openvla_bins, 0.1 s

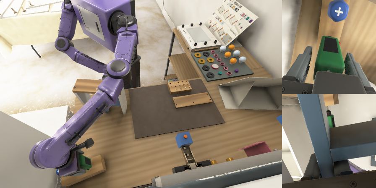R -225 25 779, -7 83 -56, 100 5 -6, 20. L -249 283 552, 4 56 83, -35 -77 54, 65. Base. Camera 799, -2 -56 -83

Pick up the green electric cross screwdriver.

128 128 128 128 128 128 0 128 129 128 128 128 128 178 128 128 128
